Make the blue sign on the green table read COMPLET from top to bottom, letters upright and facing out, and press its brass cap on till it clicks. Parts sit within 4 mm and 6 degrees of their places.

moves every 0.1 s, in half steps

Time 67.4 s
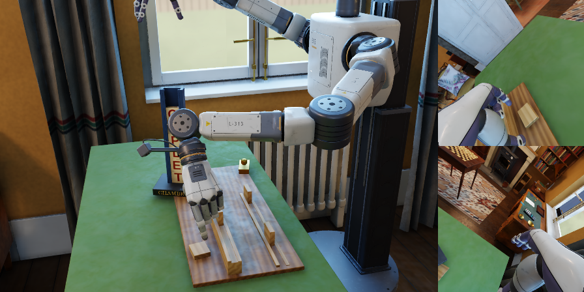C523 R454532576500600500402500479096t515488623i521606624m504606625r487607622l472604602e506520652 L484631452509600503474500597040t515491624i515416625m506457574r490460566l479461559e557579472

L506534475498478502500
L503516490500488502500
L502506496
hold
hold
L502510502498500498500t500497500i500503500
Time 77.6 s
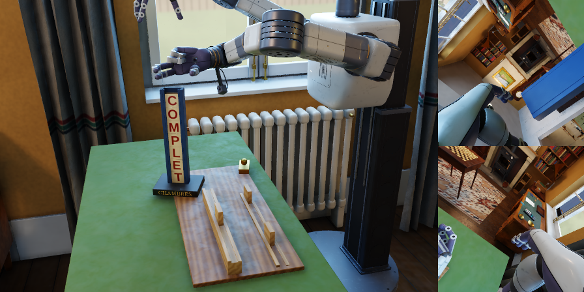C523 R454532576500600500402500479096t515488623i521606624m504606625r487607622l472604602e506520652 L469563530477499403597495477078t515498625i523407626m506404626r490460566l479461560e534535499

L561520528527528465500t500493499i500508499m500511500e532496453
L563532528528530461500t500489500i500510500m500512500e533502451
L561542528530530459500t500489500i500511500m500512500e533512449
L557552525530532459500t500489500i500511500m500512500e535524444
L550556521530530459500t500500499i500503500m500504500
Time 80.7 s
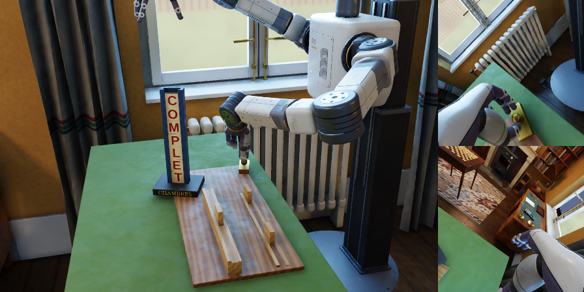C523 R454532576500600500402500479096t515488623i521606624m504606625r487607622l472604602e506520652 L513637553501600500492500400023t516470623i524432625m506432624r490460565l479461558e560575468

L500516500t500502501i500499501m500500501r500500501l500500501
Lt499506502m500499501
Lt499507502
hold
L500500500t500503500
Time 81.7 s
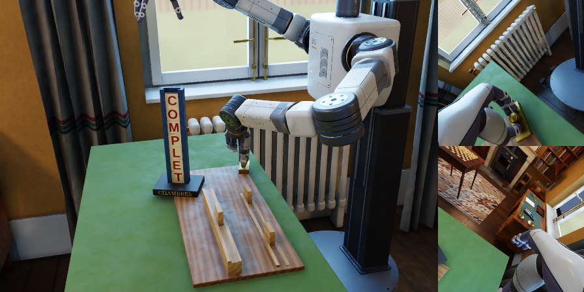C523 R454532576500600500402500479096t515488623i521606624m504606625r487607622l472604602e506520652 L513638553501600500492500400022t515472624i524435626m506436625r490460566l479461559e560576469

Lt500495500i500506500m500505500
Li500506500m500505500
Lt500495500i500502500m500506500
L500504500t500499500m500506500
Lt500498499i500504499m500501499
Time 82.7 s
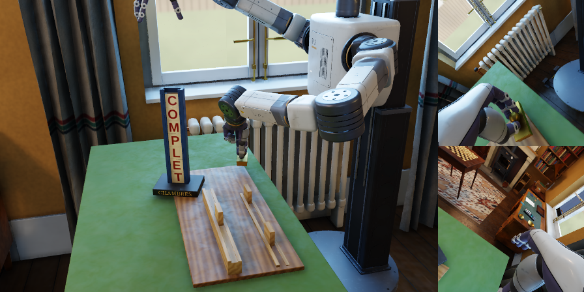C523 R454532576500600500402500479096t515488623i521606624m504606625r487607622l472604602e506520652 L511629552501600500498500400010t515467624i525440626m506443624r490460562l479461556e561573468

L456416486500466500500l501499498e503454492
L450420483500460500500m500508497r500500497l500500498
L448422483500458500500l500500498
L446420483500458500500t503479492r500499497l500500498
L446420483500458500500
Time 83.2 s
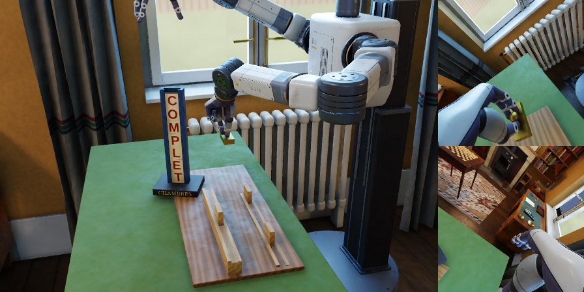C523 R454532576500600500402500479096t515488623i521606624m504606625r487607622l472604602e506520652 L499610548501600500531500405010t514466624i525440626m506443625r491460558l479460553e561564467

L446422483500458500500i496513495l500499498
L448422485500458500500t504479492r499499499l500499499e491456507
L448420483498458500500e489452509
L448420485498458500500i497514495r499499499l500499499e487454511
L448422483500460502500e487456513
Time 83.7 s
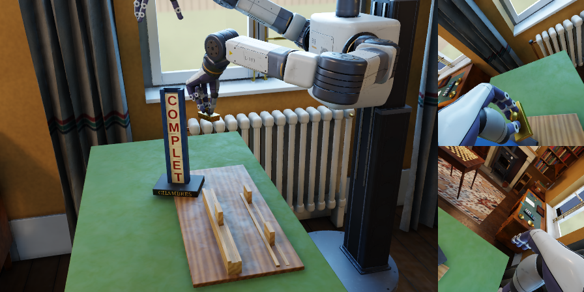C523 R454532576500600500402500479096t515488623i521606624m504606625r487607622l472604602e506520652 L486591544501600500562499422010t516466624i524440626m506444625r490458557l478459551e559554468

L448422483500458502500
L448424481500458500500r500499499
L448422481500458500500
L450424479500460500500
L454426476498460500500
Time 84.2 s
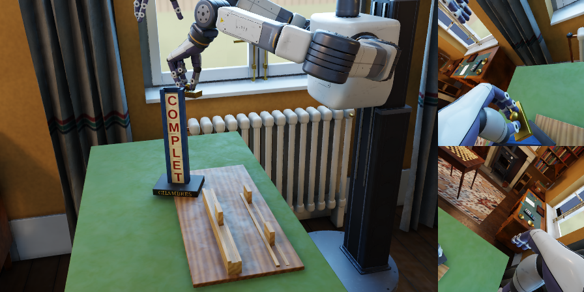C523 R454532576500600500402500479096t515488623i521606624m504606625r487607622l472604602e506520652 L474572539501600501585500448010t516466624i525440626m506444625r490457556l478458551e555543473

L457432472498460500500e492454521
L463440469500462502500
L471454467500468502500
L483468467500476500500
L489482467500482500500
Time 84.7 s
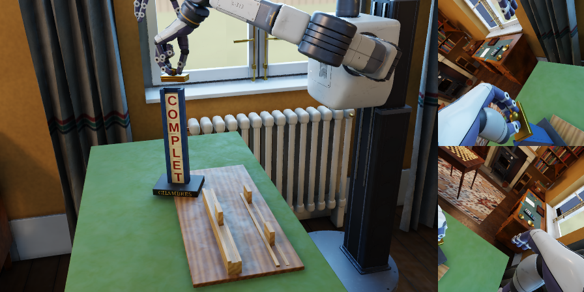C523 R454532576500600500402500479096t515488623i521606624m504606625r487607622l472604602e506520652 L466560532500600501596500472010t516466624i525440626m506444625r490457556l478458551e553535477

L492488463498482500500
L494500462498482500500
L495512472500486500500
L499518486
hold
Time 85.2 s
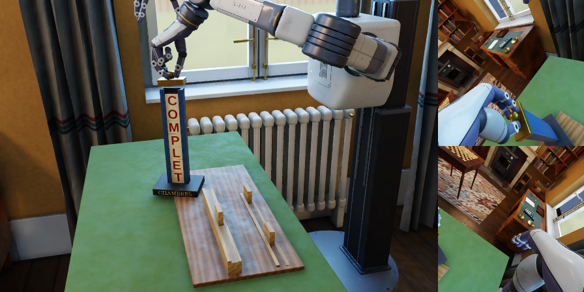C523 R454532576500600500402500479096t515488623i521606624m504606625r487607622l472604602e506520652 L465562525500600501599500483010t516466624i525440626m506444625r490457556l478458551e555535475

L500504500t502479492i497515494m500507497
L500500500
hold
L500500498502498500500
L495500492510494499500
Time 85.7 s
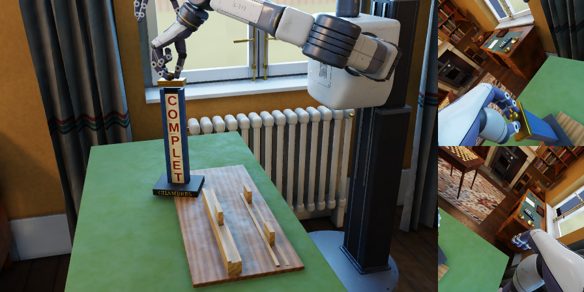C523 R454532576500600500402500479096t515488623i521606624m504606625r487607622l472604602e506520652 L465562525501600502599500484010t515466624i525440626m506443625r490457556l478458551e555536475

L491500485520490496500
L488502481525492490500
L488506483527496485500
L493508489519500488500
L498508496
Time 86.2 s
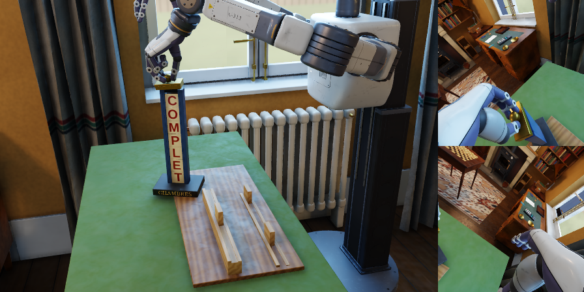C523 R454532576500600500402500479096t515488623i521606624m504606625r487607622l472604602e506520652 L463563522508598520599494487010t515466624i525440626m506443625r490457556l478458551e554539474

L506506499502500502500
L510504499503498508500e521502484
L512504499503496514500
L510504501502496516500
L507504505497498512500
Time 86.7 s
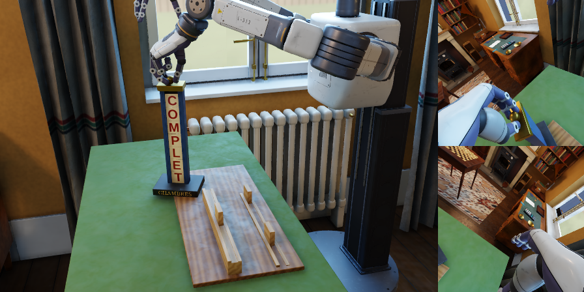C523 R455532576500600500402500479096t515488623i521606624m504606625r487607622l472604602e506520652 L465564522499598521599503489010t515466624i525440626m506443625r490457556l478458551e559541471

L503502510493500507500
L499500514484500504500
L500500516476500504500t503479492i496516494m499506497
L501500514472500505500
L501502510474500504500
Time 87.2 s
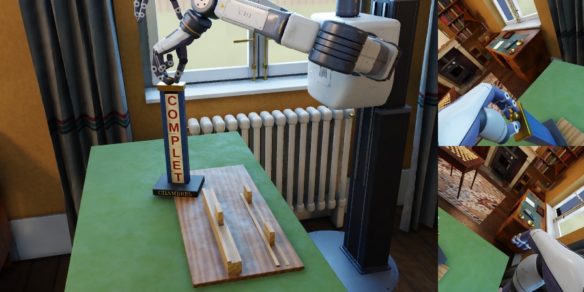C523 R454532576500600500402500479096t515488623i521606624m504606625r487607622l472604602e506520652 L465565525495600505599505489010t515466624i525440626m506444625r490457556l478458551e558538472

L501508506482500504500
L500510502
L500506498
hold
hold
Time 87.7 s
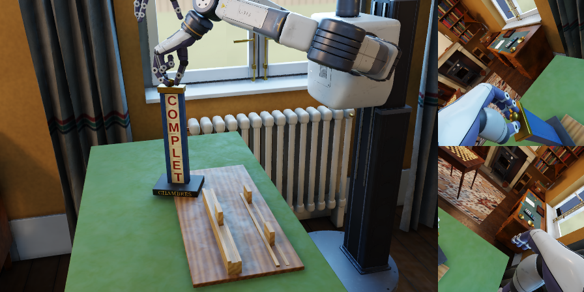C523 R454532576500600500402500479096t515488623i521606624m504606625r487607622l472604602e506520652 L465566525494600500599506488010t515466624i525440626m505444625r490457556l478458551e557537473

hold
L500506500t503482494i496514495m501505499
L500510500t503484495m501504499
L498518500t503485495i497513495
L498526498t503487496i498513495m500504498
L496536498i498512496m500503499
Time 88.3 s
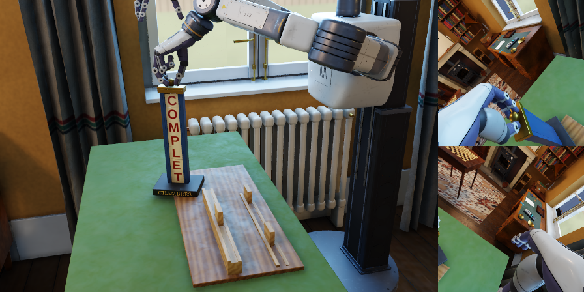C523 R455531577500600500402500479096t515488623i521606624m504606625r487607622l472604602e506520652 L465566525493600500599507488010t515467624i524440626m506443625r490457556l478458551e557538473

L496546496t503487496e502510496
L494556497t501488496i498509497m499505497
L492566497t501488497
L490572497t501489497
L487576495
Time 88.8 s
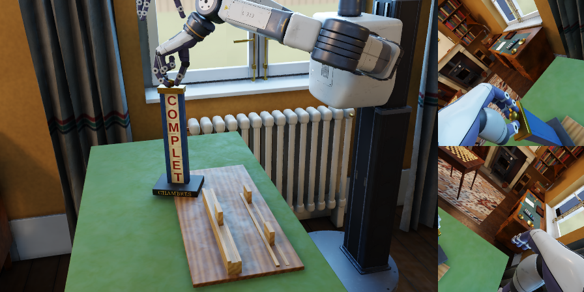C523 R456531577499600500402499479096t515488623i521606624m504606625r487607622l472604602e505520652 L466567525492600500599508488010t515465623i525439626m505442625r490457556l478458551e557538472

Li498510497
L487576495
Lt501490498
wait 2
L487566495t501491499i498509498
L490556497t501492499m501505498
L492542497t501493499i498508498m501504499
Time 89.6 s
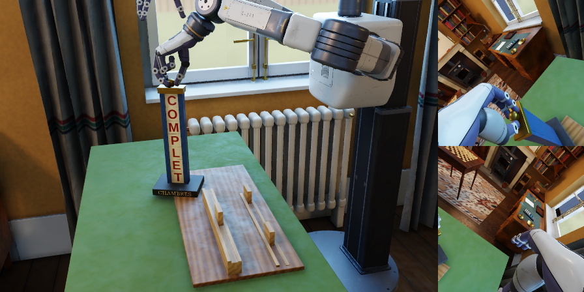C523 R456531577499600500402499479096t515488623i521606624m504606625r487607622l472604602e506520652 L466567525492600500599508488010t515466623i525439626m506442625r490457556l478458551e557538473

L494530499
L496518498t501493499
L498510500
L498502500r500500501l500500501
L500496500
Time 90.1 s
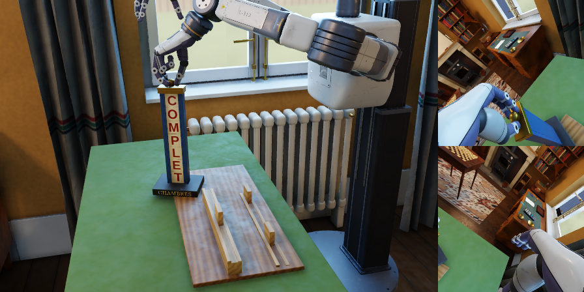C523 R455531577500600500402500479096t515488623i521606624m504606625r487607622l472604602e506520652 L465566525494600500599506488011t515467624i525439626m506442625r490457556l478458551e557538473

L500492500
L500490500i498506498m500503499
L500490500
Li499506498
Lm500502499
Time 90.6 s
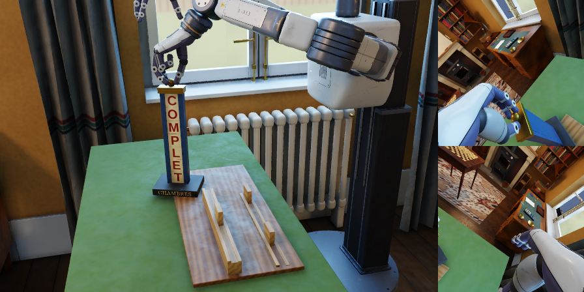C523 R454531576500600500402500479096t515488623i521606624m504606625r487607622l472604602e506520652 L465565525494600500599506488011t515467624i524439626m506443625r490458557l478458551e557537473

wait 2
Lt500496499i499503499m500501499
L500500502t500501500i499500500m500500501
L500502500t500502500i500498500m500498500
L502500500t500504500i500496500m500496500
L502488500t500510499i500489499m500487499r500500502l500500501
L502472500t500520500i499480499m500478500r500503503l501502503e501482506
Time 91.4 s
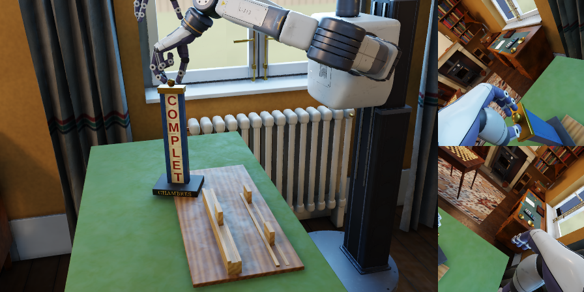C523 R454532576500600500402500479096t515488623i521606624m504606625r487607622l472604602e506520652 L465563525494600500599506488028t514475624i524431626m507434625r490458558l478459552e557537473

L508460495t500524500i499476499m500474500r500502506l500501503
L521460490t501517500l501501505
L546462476m500491500r500500504l501501504
L571468461i500498500l501501504
L589472447r500500502l500500502
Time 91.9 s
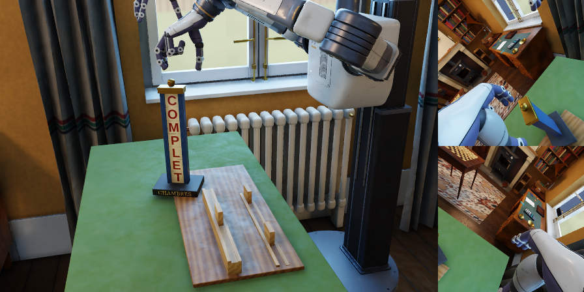C523 R454532577500600500402500479096t515488623i521606624m504606625r487607622l472604602e506520652 L475554519494600499599506488070t515496624i523410625m507411625r490460564l479461559e563534470

L599474442r500500502l500500501
L595478445e585514460
L586480452e577512468
L567484463
L546488474
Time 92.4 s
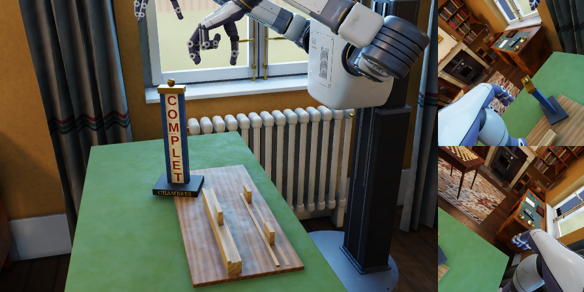C523 R455531576500600500402500479096t515488623i521606624m504606625r487607622l472604602e506520652 L496549508493600499599506488071t515496624i523410625m507411625r490460566l479461559e583537461

L523494486
L508500495
L500500500500500498500
hold
hold
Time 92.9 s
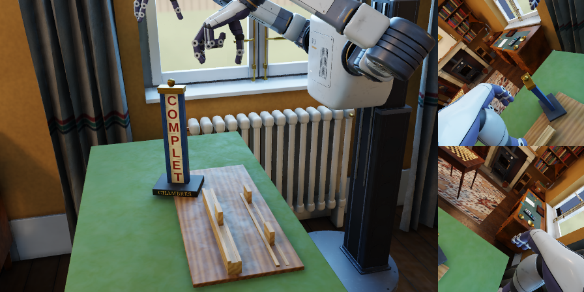C523 R454532576500600500402500479096t515488623i521606624m504606625r487607622l472604602e506520652 L497549507495600500599505488071t515496624i523410625m507411625r490460566l479461559e585538460

hold
hold
hold
hold
hold
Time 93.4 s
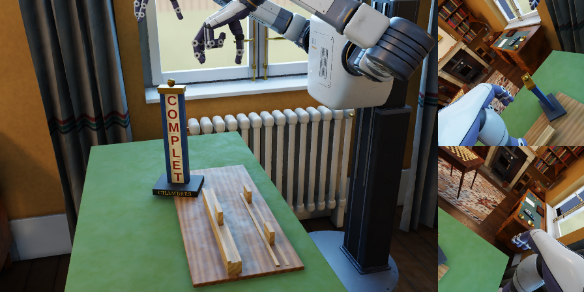C523 R454532576500600500402500479096t515488623i521606624m504606625r487607622l472604602e506520652 L497549507495600500599505488071t515496624i523410625m507411625r490460566l479461559e585538460

hold
hold
hold
hold
hold
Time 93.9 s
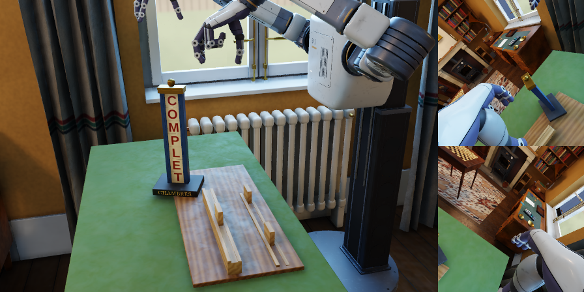C523 R454532576500600500402500479096t515488623i521606624m504606625r487607622l472604602e506520652 L497549507495600500599505488071t515496624i523410625m507411625r490460566l479461559e585538460

done
